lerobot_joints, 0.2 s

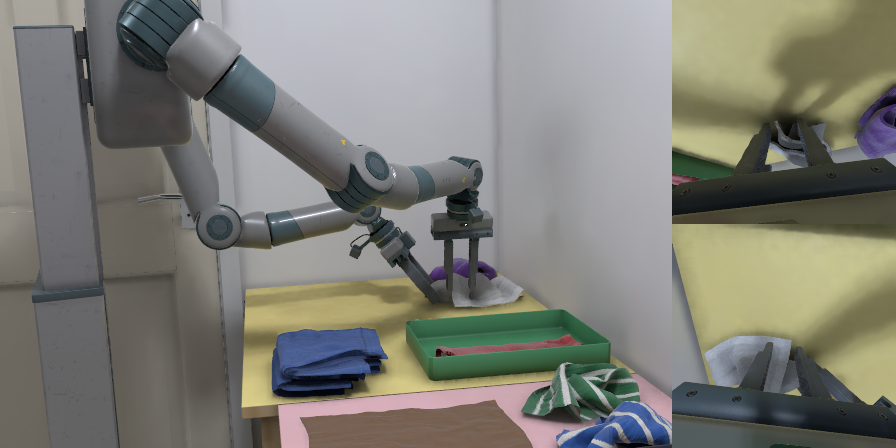R joints 47 1 -44 53 38 -82 -43, 709 -6 822, 5 18 -98, -97 26 0, 39. L joints 13 -8 -5 84 8 -62 -23, 679 72 781, 55 -27 -79, 44 90 0, 46. Torso joints 867. Base. Camera -43 -1545 1267, 29 94 -17, 95 -30 -5
{"right_j1.pos": 46.9, "right_j2.pos": 0.7, "right_j3.pos": -43.9, "right_j4.pos": 52.7, "right_j5.pos": 38.0, "right_j6.pos": -81.6, "right_j7.pos": -42.5, "right_grip.pos": 30, "left_j1.pos": 13.0, "left_j2.pos": -7.9, "left_j3.pos": -4.7, "left_j4.pos": 83.9, "left_j5.pos": 7.5, "left_j6.pos": -62.2, "left_j7.pos": -23.1, "left_grip.pos": 36, "t1.pos": 866.7, "forward.pos": 0.0, "left.pos": 0.0, "turn_left.pos": 0.0}

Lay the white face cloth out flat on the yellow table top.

{"right_j1.pos": 46.9, "right_j2.pos": 0.7, "right_j3.pos": -43.9, "right_j4.pos": 52.7, "right_j5.pos": 38.0, "right_j6.pos": -81.6, "right_j7.pos": -42.5, "right_grip.pos": 30, "left_j1.pos": 13.0, "left_j2.pos": -7.8, "left_j3.pos": -4.7, "left_j4.pos": 83.9, "left_j5.pos": 7.6, "left_j6.pos": -62.2, "left_j7.pos": -23.1, "left_grip.pos": 23, "t1.pos": 866.7, "forward.pos": 0.0, "left.pos": 0.0, "turn_left.pos": 0.0}
